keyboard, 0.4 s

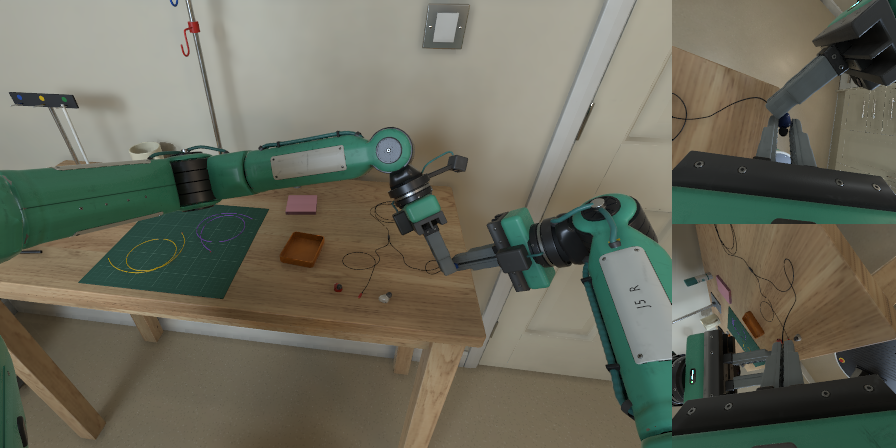R 210 405 432, -64 64 42, 42 75 -50, 2. L 182 405 423, 44 75 -50, -9 -52 -85, 15. Camera 513, 0 60 80, 100 0 0

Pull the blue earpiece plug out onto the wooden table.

R> d5 f2 w7 x2 L> x14
